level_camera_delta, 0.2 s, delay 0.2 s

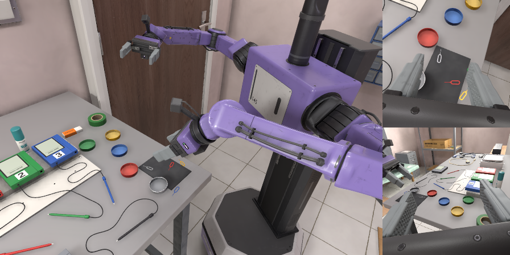R -174 320 840, -19 7 -98, -98 -12 18, 94. L -46 436 499, -66 69 31, 42 0 91, 64. Camera 534, 3 59 81, 100 -5 0

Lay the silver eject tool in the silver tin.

R499500500500500500500 L451560517501499502460
